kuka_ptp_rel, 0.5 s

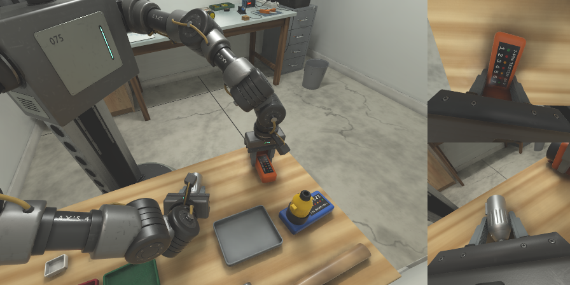R joints 87 33 -126 84 -15 46 -132, 507 -129 23, -29 77 -57, 94 35 -1, 44. L joints 91 -13 -139 36 -57 38 -86, 663 58 20, 0 0 -100, -83 -56 0, 46. Torso joints 638. Camera 733 -404 554, -33 63 -70, 91 40 -7

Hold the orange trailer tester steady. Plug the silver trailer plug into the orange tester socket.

R: PTP_REL {A1 2.74, A2 1.69, A3 1.35, A4 2.98, A5 -1.80, A6 -0.16, A7 3.54}
R: GRIP(33.9)
L: PTP_REL {A1 4.42, A2 3.34, A3 8.59, A4 5.55, A5 -5.83, A6 -3.26, A7 8.21}
L: GRIP(35.5)
